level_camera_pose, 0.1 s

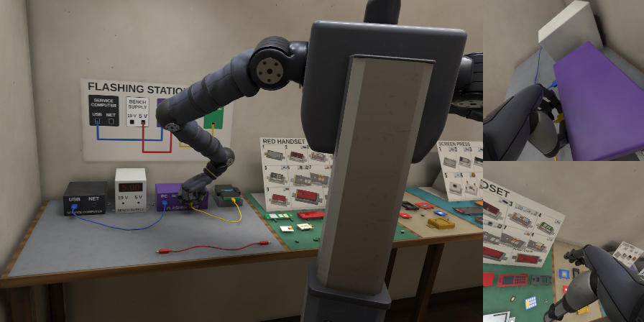R 500 224 1203, 0 100 0, 18 0 98, 96, tips 15 -12 123, 21 106 124, 4 106 125, -13 107 122, -28 104 102. L -147 511 1165, -6 100 3, 92 4 39, 4, tips 16 -33 107, 19 -59 108, 7 -45 63, -10 -43 56, -22 -42 51. Base. Camera 1341, 2 27 96, 100 -8 0
R625556551500600500518500598096t500500500i500500500m500500500r500500500l500500500 L463628541494600503592504539004t500500500i500500500m500500500r500500500l500500500 B500500500

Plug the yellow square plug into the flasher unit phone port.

L463628543494600504592504539000t504483491i504518487
